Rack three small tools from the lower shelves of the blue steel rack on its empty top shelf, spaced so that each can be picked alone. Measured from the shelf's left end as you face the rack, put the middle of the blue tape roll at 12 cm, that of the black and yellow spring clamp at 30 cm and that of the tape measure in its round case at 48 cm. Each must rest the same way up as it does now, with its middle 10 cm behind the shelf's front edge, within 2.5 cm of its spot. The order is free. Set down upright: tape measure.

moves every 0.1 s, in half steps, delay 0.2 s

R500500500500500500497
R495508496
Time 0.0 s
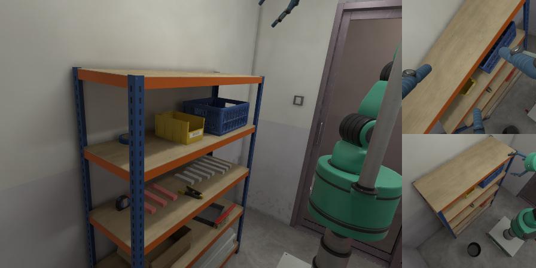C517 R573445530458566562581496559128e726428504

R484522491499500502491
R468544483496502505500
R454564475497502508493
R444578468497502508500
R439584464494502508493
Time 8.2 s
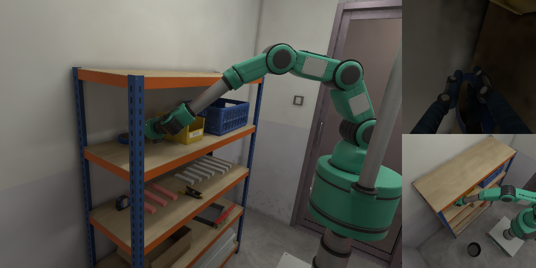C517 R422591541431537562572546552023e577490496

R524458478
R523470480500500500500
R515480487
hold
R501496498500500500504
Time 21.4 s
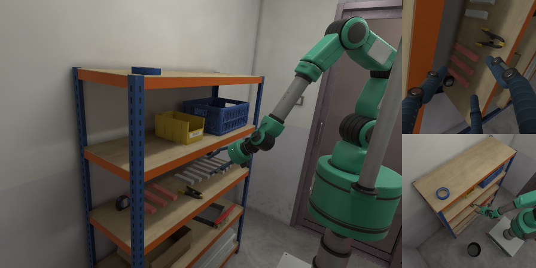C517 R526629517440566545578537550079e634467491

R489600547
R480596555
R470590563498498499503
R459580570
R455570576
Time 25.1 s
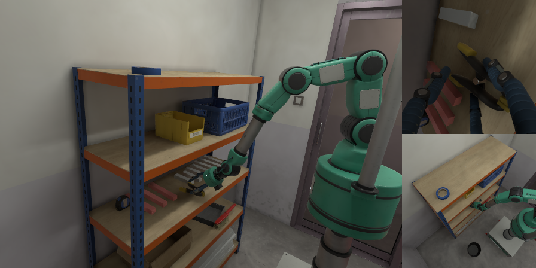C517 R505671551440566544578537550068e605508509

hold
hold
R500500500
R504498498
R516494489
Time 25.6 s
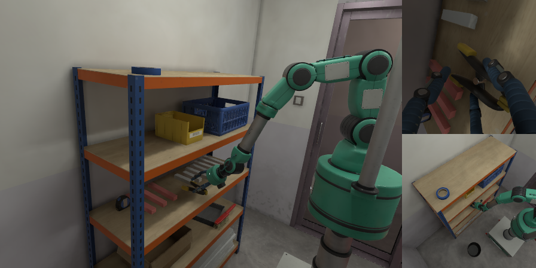C517 R506670550440567544578537550068e607506509

R530486477
R550472460
R567460448
R575448441
R572438439
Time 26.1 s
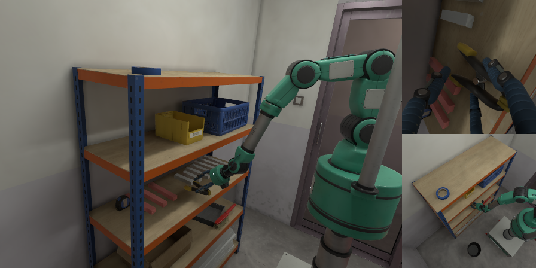C517 R516664542440566544578537550068e613499504

R565426441
R558416446
R548406451
R540402455
R529396459
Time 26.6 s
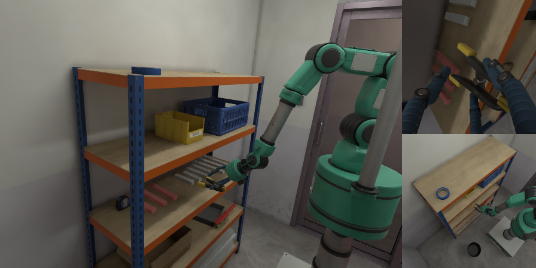C517 R532645528440566544578538550068e630480496

R522392464
R513388470
R505386474
R497384478
R493382480
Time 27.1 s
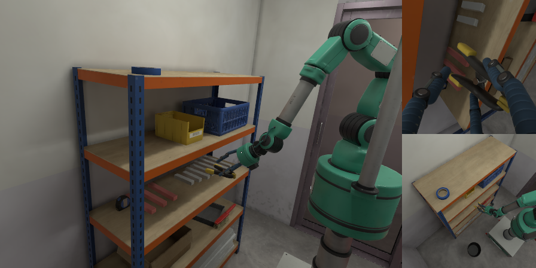C517 R537620519440566544578537550068e647458493

R491382483
R489384484
R491384483
R491382483
R491382483
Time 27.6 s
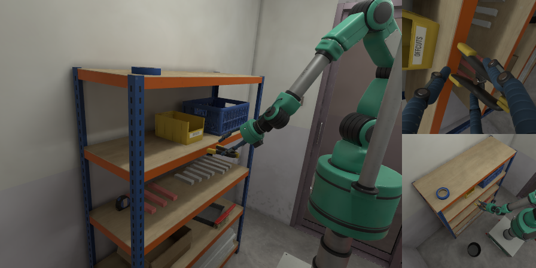C517 R536587513440567544578537550068e662441494

R489382484500500500500
R491382483
R491382483
R491382483
R488382483
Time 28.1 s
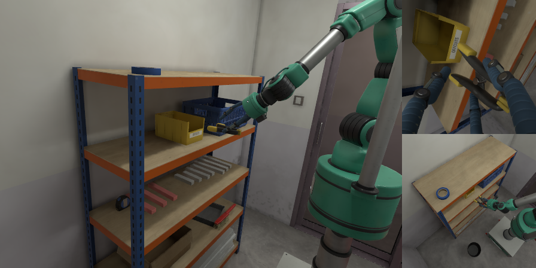C517 R534560509440567544578538550068e677429496

R489382482
R491382483
R491382483
R489382484
R487384485
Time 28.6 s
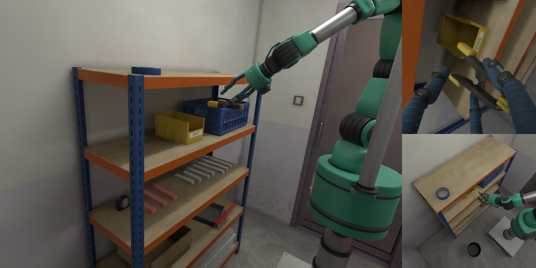C517 R532527504440567544578537550068e689424498

R481388485
R466392492500498500500
R447400497
R424420507
R407442517
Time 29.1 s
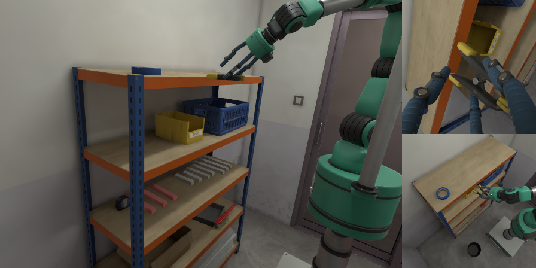C517 R525499502440567543578537551068e690422499

R393470524
R390490529
R389504531
R390510532
R391516535
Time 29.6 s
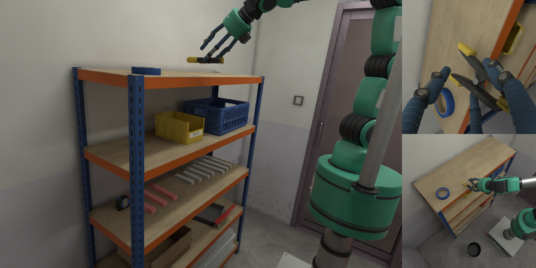C517 R498491508440568543578537551068e667422495

R396522531
R417534527
R440548520
R466550512
R485542506
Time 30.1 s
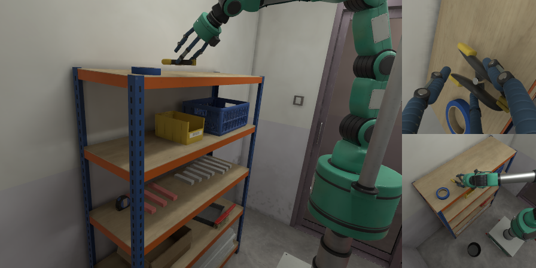C517 R474499515440567543578537551068e644427494

R496524502
hold
hold
hold
R500502500500500500520
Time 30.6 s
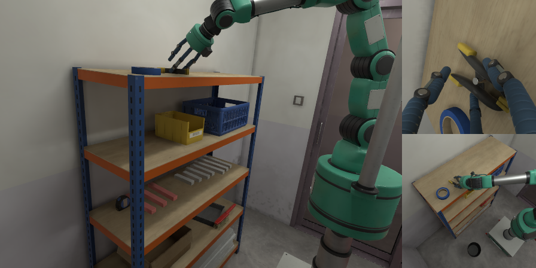C517 R472504516439567543578537551068e641428494

hold
hold
hold
R503498500
hold
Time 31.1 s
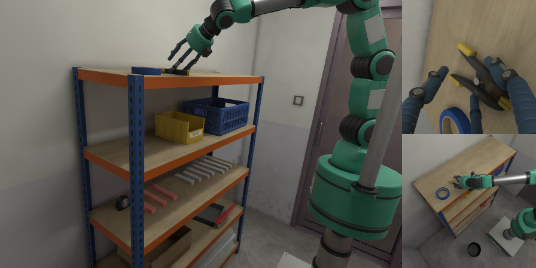C517 R472505516439567543578537551088e641428494

R501496498
R506484495
R517468488
R536446479502500501500
R556438472502502501503
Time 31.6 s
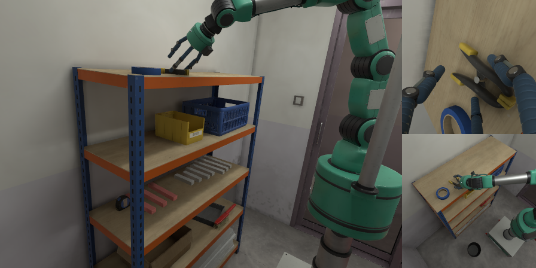C517 R473502515439567543577537551088e643428494

R579454469503502502500
R595482467505502506505
R603512468507502508500
R601532466507502508503
R588558467505502506500
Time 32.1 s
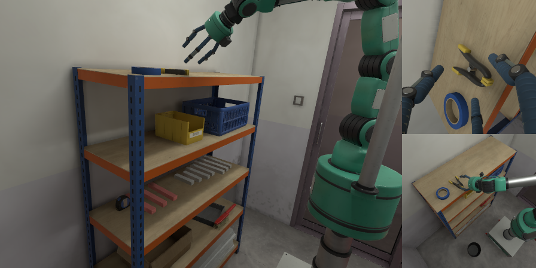C517 R497494506436561547576540552095e664423494

R573578467505502506500
R554594468505504504500
R536604469503502502504
R519610475502502501500
R511612478502502501500
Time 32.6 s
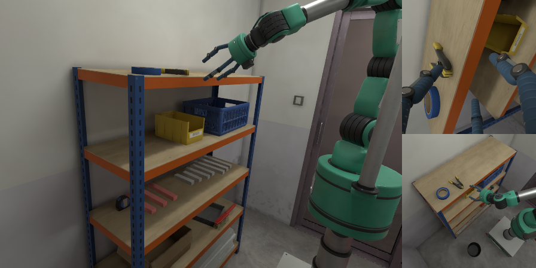C517 R511514498434555551575541552099e673425494

R500614480
R492612481502500501503
R488612483
R486612482
R486612482500500500500
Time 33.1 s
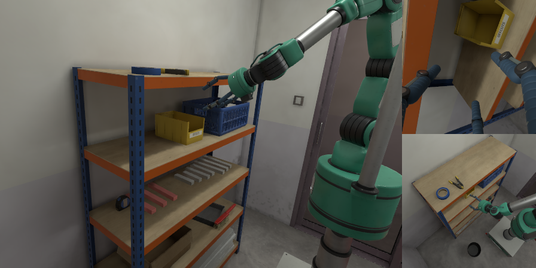C517 R511543493434554552575541552102e659430489

R485612483
R485612483500500503500
R485612483500500503504
R487612485
R485610483500500500505
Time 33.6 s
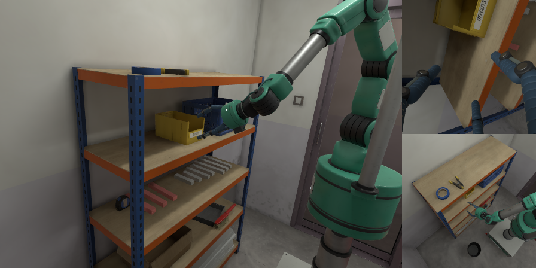C517 R507573489434553554575542551102e639441480

R485612483
R485612483500500503500
R485610483500500503500
R485610483500500503503
R482612484
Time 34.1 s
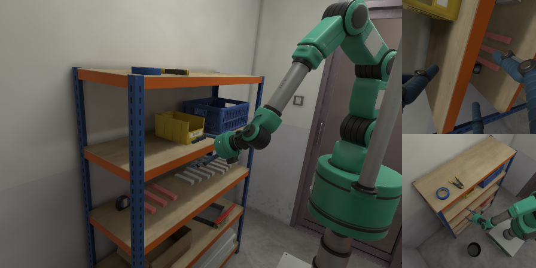C517 R503602485434552555575542551107e619458471

R480610487
R469606491502500501500
R458604496502500504500
R443598502502498504500
R433588509504498505503
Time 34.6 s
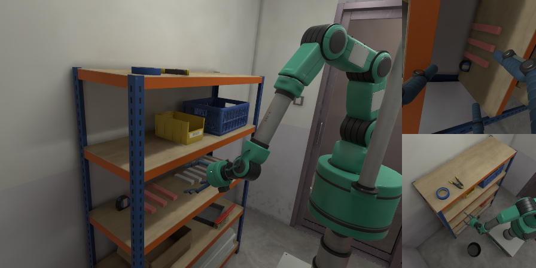C517 R494633482434549556575543550110e600481463

R419574517505498506500
R409564524505498506500
R401546530504498508500
R396534534504498508500
R394524537506498509500
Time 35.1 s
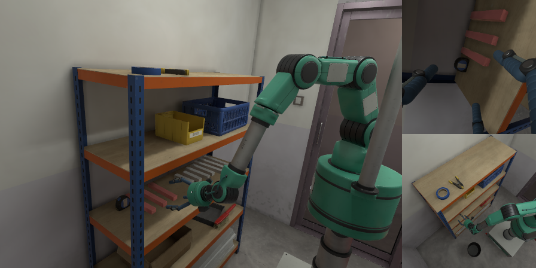C517 R475650486431544558573544552113e582505463

R392518539506498509500
R392516539507498508500
R390514539507498508500
R390516539506498509500
R391514540506498509500
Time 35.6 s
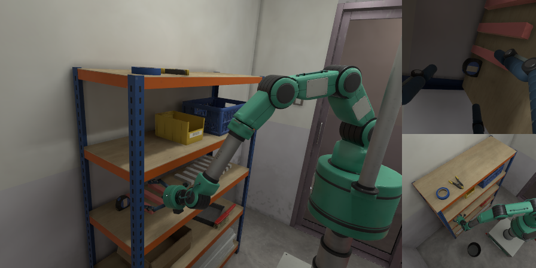C517 R444656497429535561569546555113e569524469

R397512537506498509500
R405510536507498508500
R429508527505498506500
R451504518
R476498509
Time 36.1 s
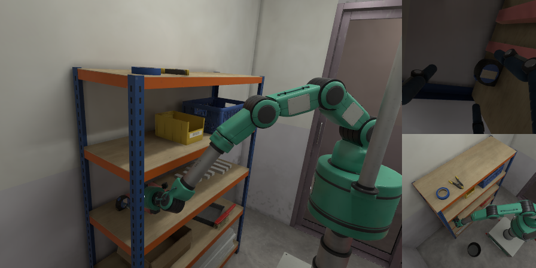C517 R422661505427528562567547557113e560544474

R489494504
Re486488499
Re487490497
hold
hold
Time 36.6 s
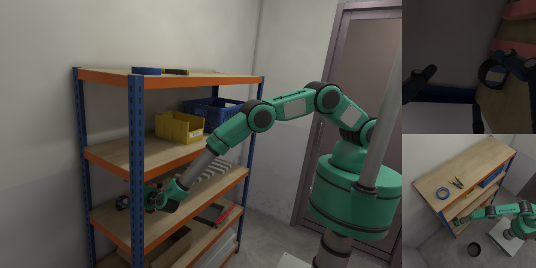C517 R419660506426527562566548558113e558545475

R492512507500496500495
R481528515498494499491
R473540525497492498500
R468540526497492498500
R468534526498494499500
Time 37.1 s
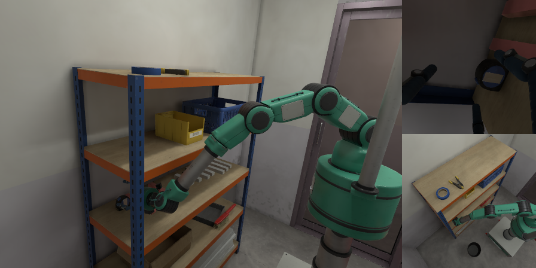C517 R416665509424528559564548560110e557550478

R467528523
R471518521
R478512519
R487508510
hold
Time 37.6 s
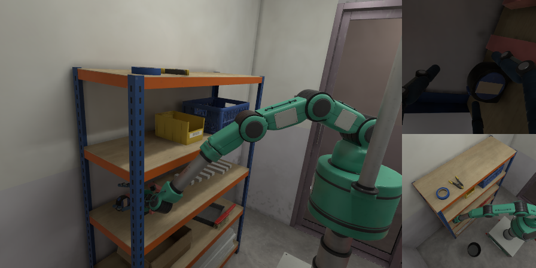C517 R409672515423529557563548561104e554560483

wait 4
R500500500500500500460
R500500500500500500460
R502500501500500500460
hold
hold
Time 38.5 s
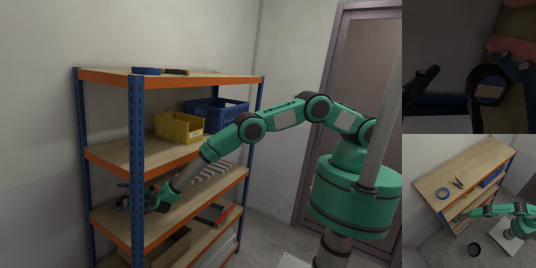C517 R408673515423529557563548561102e554560483

R500498500500500500465
hold
hold
R501490498
R504478495
R510462490
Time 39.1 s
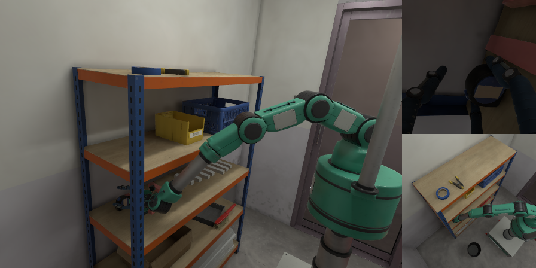C517 R408673515423529557563548561081e554560483

R519454485
R526458482
R526470482
R517480488
R509492494
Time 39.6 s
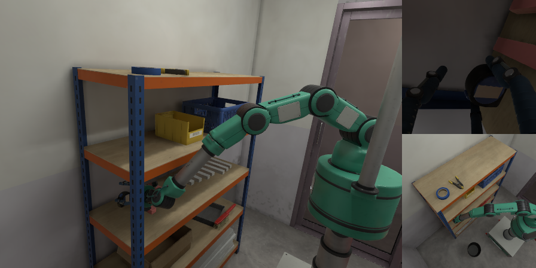C517 R413663511423529556563548561081e556548481

hold
hold
hold
R516494495
R538492486
R565486477
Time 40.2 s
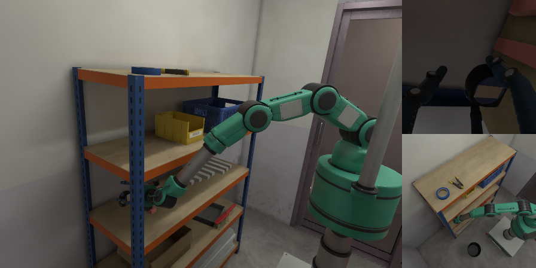C517 R414663511423529557563548561081e557546480

R586484470
R601482464
R606482463
R608484461
R606484463
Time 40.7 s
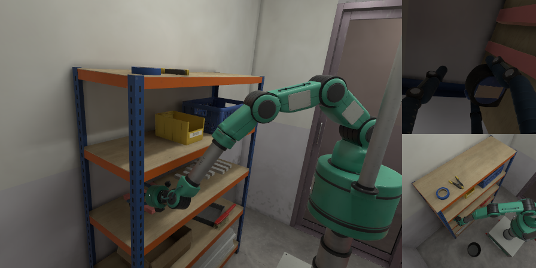C517 R434659503423529556563548561081e565532474

R608482461
R608482464
R608478464
R608472467
R605462472
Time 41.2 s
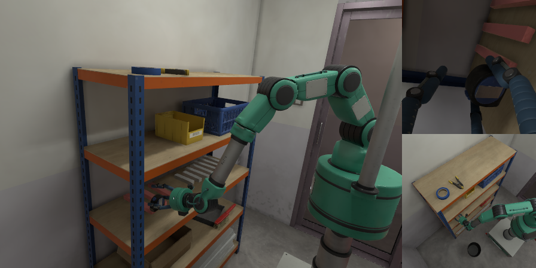C517 R465654492423529556563548561080e576518466

R601452476
R594436486
R586424493
R575412504
R563404510
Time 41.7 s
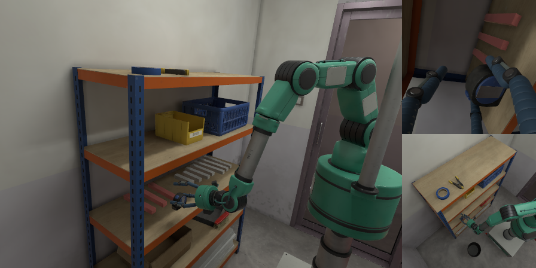C517 R488643487423530556563548562080e590499462

R551398519
R541394526
R531390531
R527390533
R526388532
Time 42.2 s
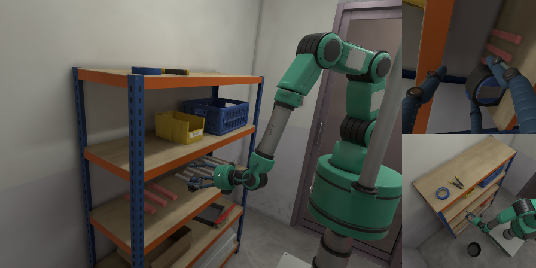C517 R503615492423530556563548561080e607475468

R525390534502504501500
R525388534
R523388533
R526388532500502500500
R526388532
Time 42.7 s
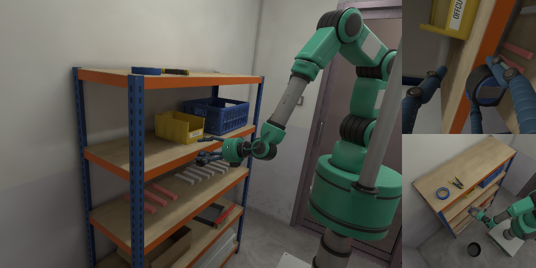C517 R509587500423529557563548561080e627455478

R525388534
R525390534
R526390532
R524388531
R524388531
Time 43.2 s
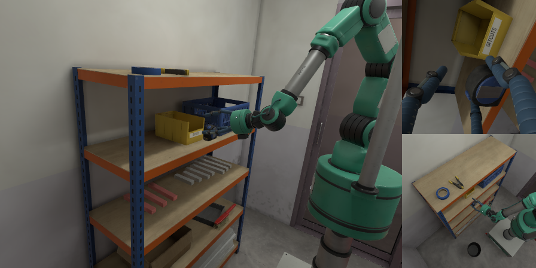C517 R516559508423530557564548561080e652439488

R524390531500504500500
R526390532
R524390531
R526390532
R523388533
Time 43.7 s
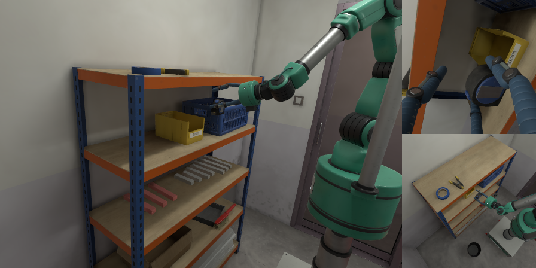C517 R522533516424530558564548560080e677430496

R521390536502502501500
R515392539
R505394546
R493398555
R474412563
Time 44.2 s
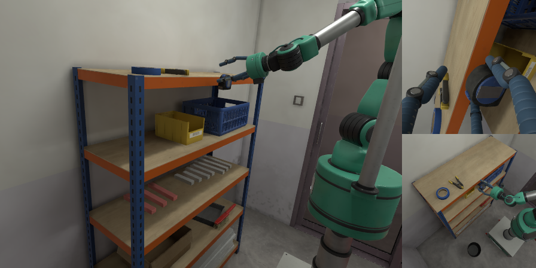C517 R527505525424530558564547560080e698427499

R458426571
R440448575
R426468577
R417492573502502501500
R416512567
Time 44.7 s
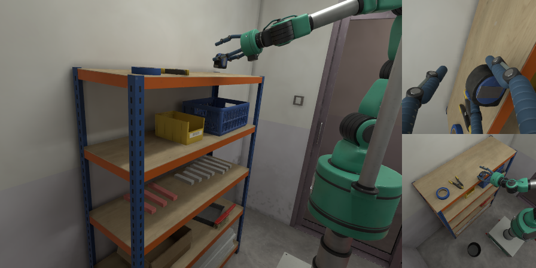C517 R517486543424530558565547560080e692424497

R432536553
R452550536
R474552518
R488542506
R496526502
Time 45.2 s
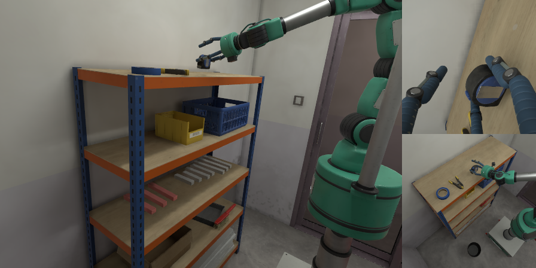C517 R500493557425529559565547559080e673426498

R500510500
hold
R501500498
hold
hold
R499502502493500492500
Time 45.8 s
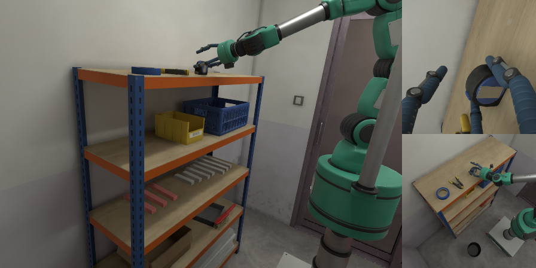C517 R499498557425529559565547559080e672427499

R498506503488500486528
R496506502491500488500
hold
hold
hold
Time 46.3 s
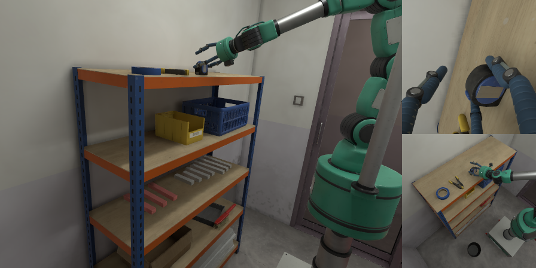C517 R499499558427538557568546557098e670425499

hold
R504496498
R513488490
R527476481
R547458465
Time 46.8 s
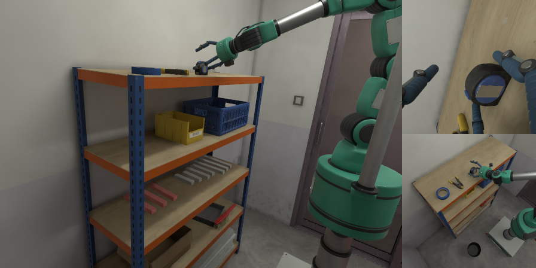C517 R500497556427537557568546557108e672425499

R561448453
R568438447
R572436445
R570436445
R564438449
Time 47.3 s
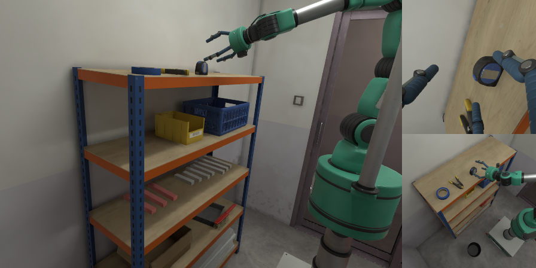C517 R517483544427537557568546557108e692423497

R550452460
R533468473
R515486487
hold
hold
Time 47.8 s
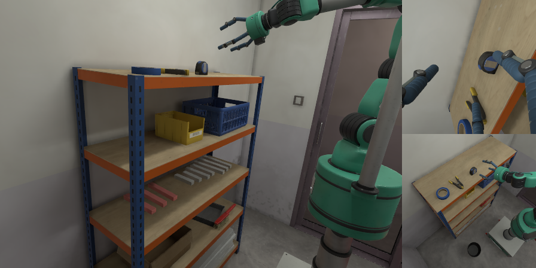C517 R526474536427537557568546557108e706423498

hold
hold
hold
hold
hold
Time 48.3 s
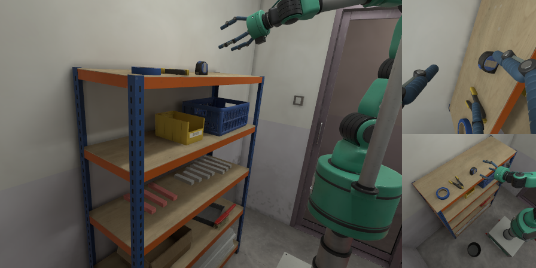C517 R526474536427537557568546557108e706423498

hold
hold
hold
hold
hold
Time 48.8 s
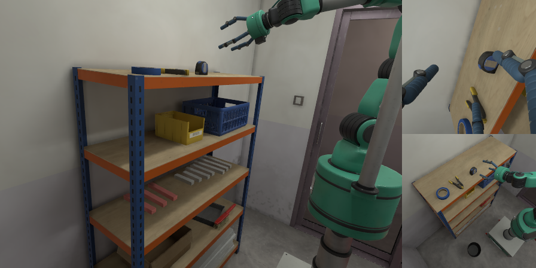C517 R526474536427537557568546557108e706423498

done
